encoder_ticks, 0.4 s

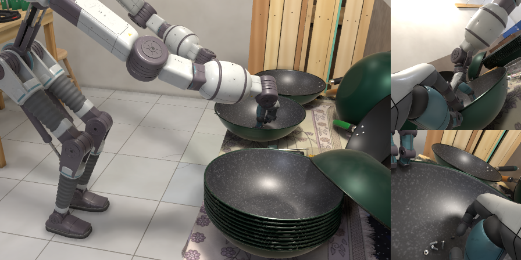R joints 85 7 -65 40 91 -51 -53, 852 85 574, -12 10 -99, 38 92 4, 13, tips 24 35 133, 26 82 135, 9 55 92. L joints 42 51 -41 97 -22 13 66, 699 195 656, 49 -46 -74, -54 51 -67, 0, tips 22 -54 151, 30 -71 153, 6 -72 154. Torso joints 393. Base. Camera 923 -1478 1347, -20 87 -46, 97 23 2
3010,2128,1306,2503,3079,1463,1449,13,24,35,133,26,82,135,9,55,92,2527,2625,1583,3147,1800,2195,2802,0,22,-54,151,30,-71,153,6,-72,154,393,0,0,2048

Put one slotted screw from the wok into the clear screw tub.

3023,2109,1292,2483,3078,1418,1276,13,24,35,133,26,82,135,9,55,92,2527,2625,1584,3147,1800,2196,2801,0,24,-69,145,30,-55,146,6,-67,151,393,0,0,2048
